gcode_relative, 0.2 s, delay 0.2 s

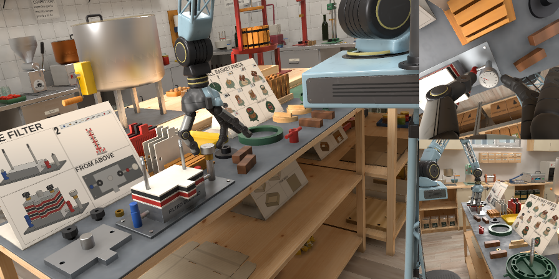R 494 168 121, 0 0 -100, -56 -83 0, 52, tips 0 -39 176, 30 123 159, 0 36 178, -30 123 158. Base. Camera -110 1036 472, 54 -79 -30, -84 -52 -13

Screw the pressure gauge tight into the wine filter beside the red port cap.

G91 G1 X0.6 Y0.0 Z0.0 A0.1 B0.1 C22.6 S51.8
